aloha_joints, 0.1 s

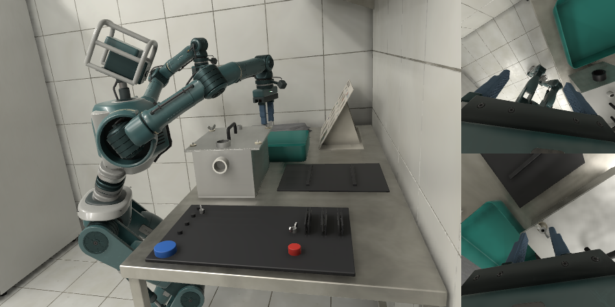R joints 119 0 -110 52 -56 93 90, 538 -1 204, 0 0 -100, -67 -74 0, 44. L joints 158 64 -119 106 -54 114 -108, 327 329 302, 0 0 -100, 49 -87 0, 110. Torso joints 267. Base. Camera 261 -1308 464, 9 96 -27, 99 -12 -10
[2.751, 1.117, -2.085, 1.851, -0.938, 1.984, -1.887, 1.00, 2.070, 0.002, -1.919, 0.913, -0.977, 1.630, 1.573, 0.40, 0.267, 0.000, 0.000, 0.000]

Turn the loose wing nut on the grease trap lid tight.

[2.751, 1.116, -2.085, 1.851, -0.938, 1.984, -1.887, 1.00, 2.061, -0.050, -1.893, 0.886, -0.984, 1.638, 1.476, 0.40, 0.267, 0.000, 0.000, 0.000]
